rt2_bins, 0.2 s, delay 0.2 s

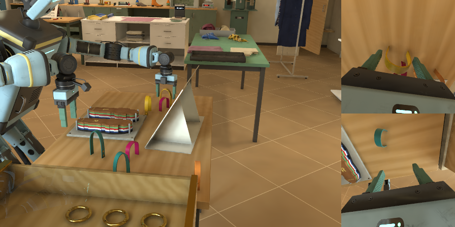R 400 -342 164, 0 0 -100, 0 -100 0, 76. L 666 338 54, 0 -1 -100, 97 -26 0, 84. Base. Camera 902 -1458 636, -11 93 -35, 99 12 2

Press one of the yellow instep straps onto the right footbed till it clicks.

0 128 128 128 128 128 128 79 128 128 128 128 128 128 133 128 128 128
